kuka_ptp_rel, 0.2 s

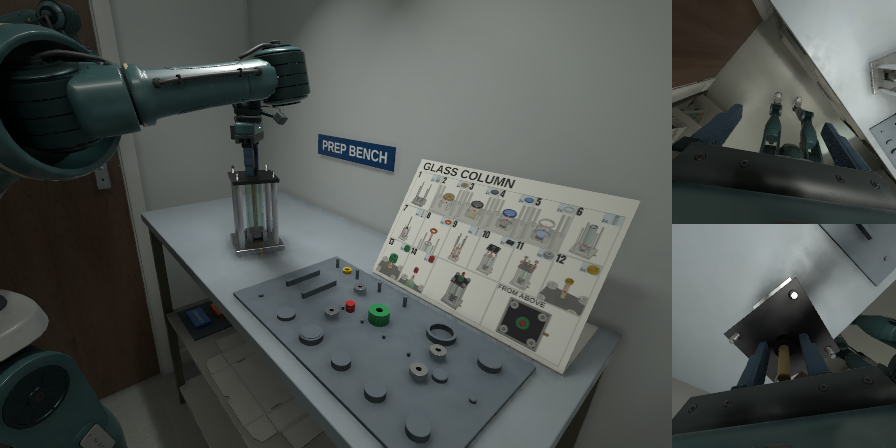R joints 103 45 -102 88 -81 88 -62, 513 -245 216, 0 0 -100, -97 -24 0, 43. L joints 109 39 -82 108 -69 104 -107, 393 137 338, 0 0 -100, 0 -100 0, 110. Torso joints 488. Base. Camera -299 -676 412, 91 22 -36, 25 -97 3

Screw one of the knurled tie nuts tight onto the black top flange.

R: PTP_REL {A1 1.13, A2 -0.11, A3 0.69, A4 -0.35, A5 0.76, A6 1.55, A7 -0.14}
